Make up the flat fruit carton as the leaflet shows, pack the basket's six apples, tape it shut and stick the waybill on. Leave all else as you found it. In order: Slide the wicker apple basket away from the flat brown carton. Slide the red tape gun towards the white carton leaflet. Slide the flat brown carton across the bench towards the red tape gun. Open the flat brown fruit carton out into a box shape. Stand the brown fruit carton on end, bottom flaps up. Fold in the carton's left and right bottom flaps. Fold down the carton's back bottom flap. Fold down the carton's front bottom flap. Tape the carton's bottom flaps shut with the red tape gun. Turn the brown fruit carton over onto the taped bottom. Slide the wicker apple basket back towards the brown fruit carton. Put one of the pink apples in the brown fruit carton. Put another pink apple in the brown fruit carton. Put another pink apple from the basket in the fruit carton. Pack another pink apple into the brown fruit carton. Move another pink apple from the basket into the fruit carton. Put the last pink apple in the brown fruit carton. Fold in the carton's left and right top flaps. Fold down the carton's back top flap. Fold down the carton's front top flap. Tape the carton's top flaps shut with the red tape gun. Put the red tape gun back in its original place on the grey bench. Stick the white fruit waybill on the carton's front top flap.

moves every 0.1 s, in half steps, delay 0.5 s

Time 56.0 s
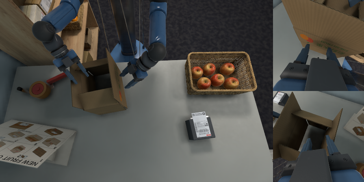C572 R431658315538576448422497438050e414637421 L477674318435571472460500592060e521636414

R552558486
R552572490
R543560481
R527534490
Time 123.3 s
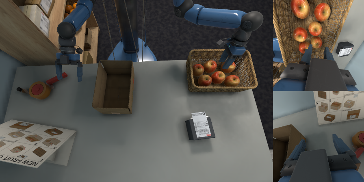C572 R409668319492558419401500510094e420655443 L609677344500595469499469405042e555648413

hold
L500500500
hold
R500498500
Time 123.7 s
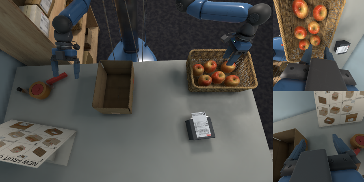C572 R409660318492558419401500510094e420648443 L610669344500595469499469405042e555641413

hold
B500495500
B500484500
B501470500
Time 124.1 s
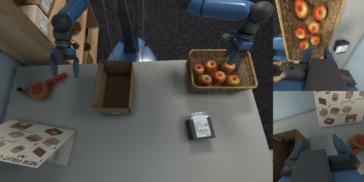C572 R409659318492558419401500510094e420646443 L609668344500595469499469405042e554638414

R490502501498500499500 B502458500
B502452500
B501454500
B501463500
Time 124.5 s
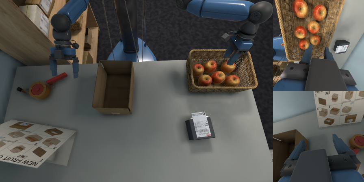C572 R407659318491558419401499510094e418646443 L608669344499595469499469405042e551638414

B501476500
B500491500
R516494500
hold
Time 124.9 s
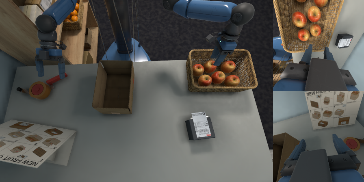C572 R388659317491557419401500510094e403646442 L589668343500595469499469405042e537638413

hold
hold
hold
hold
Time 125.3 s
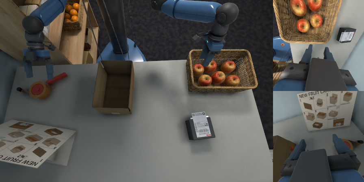C572 R379659317492557418401500510094e391646442 L580668342500595469499469405042e525638412

hold
hold
hold
L504534500
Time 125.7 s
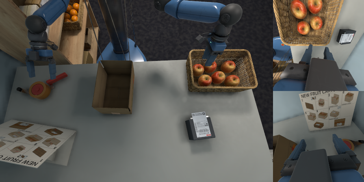C572 R381659317491557418401499510094e392646442 L581668342500595469499469405042e526638412

L503566502
L499576502
L497570501
L499544502
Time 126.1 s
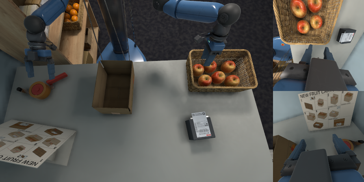C572 R380659317491557418401500510094e392646442 L581668342500595469499469405042e525638412

hold
hold
L500498500
hold
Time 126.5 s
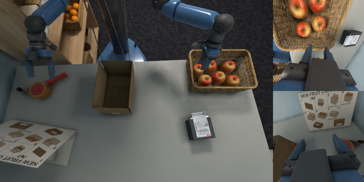C572 R380659317491557418401500510094e392646442 L581682343500595469499469405042e524639414

hold
L498498499
hold
hold
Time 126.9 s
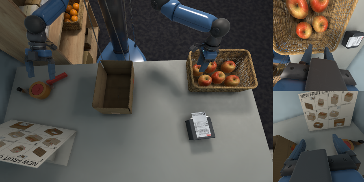C572 R380659317491557418401500510094e392646442 L581685343500595469499469405042e523640414

L499524509
L497548517
L494550518
L492542514
